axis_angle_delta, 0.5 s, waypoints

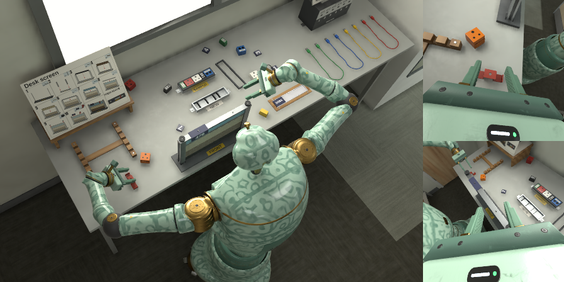R 437 -235 1139, 33 68 -65, 90 -44 0, 46. L 486 343 832, 1 -75 -66, -100 -1 0, 52. Base. Camera -273 558 2642, 35 -31 -88, -55 -83 8

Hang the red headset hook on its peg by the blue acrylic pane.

right position: 0.0 0.0 0.0; gripper: 4.5
left position: 0.1 0.0 -5.3; rotation: -0.02 0.04 -1.00 0.5; gripper: 4.7
